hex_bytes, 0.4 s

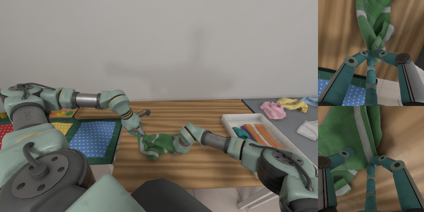R 105 641 374, -12 97 23, 35 26 -90, 29, tips 0 -46 147, 9 5 146, -9 5 146. L -103 517 400, 27 96 6, 70 -15 -70, 2, tips 0 17 147, 5 0 148, -4 -2 149. Base. Head 37 39. Camera 1440, 0 63 77, 100 0 0

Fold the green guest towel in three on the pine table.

80281F80A800800800C94800800800800800800800800800800800800800800800DE0800800800800800800800800800800800800800800
